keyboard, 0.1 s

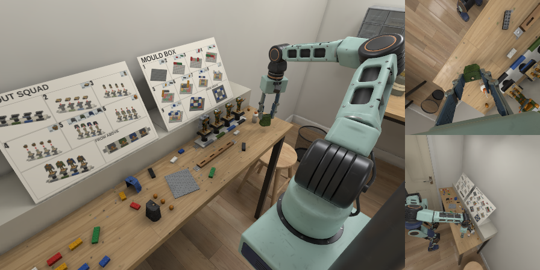R 305 549 874, 0 100 0, -99 0 -16, 45. Base. Camera 635, 1 61 79, 100 -1 0

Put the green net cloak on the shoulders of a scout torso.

> a10 r9 s7 e8 x10
